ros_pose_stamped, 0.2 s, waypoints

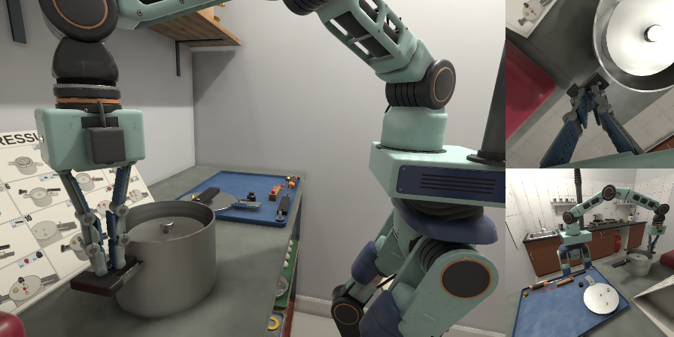R 490 472 935, 0 0 -100, -49 -87 0, 8. Base. Camera 235 719 1124, 25 -94 -23, -97 -26 2
pose: {position: {x: 0.4905, y: 0.4722, z: 0.9350}, orientation: {x: -0.967, y: 0.253, z: -0.001, w: 0.001}}
gripper: {position: 0.0080}
base: {forward: 0.0000, left: 0.0000, turn_left: 0.000}

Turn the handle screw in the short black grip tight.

pose: {position: {x: 0.4906, y: 0.4722, z: 0.9353}, orientation: {x: -0.963, y: 0.268, z: -0.002, w: 0.001}}
gripper: {position: 0.0000}
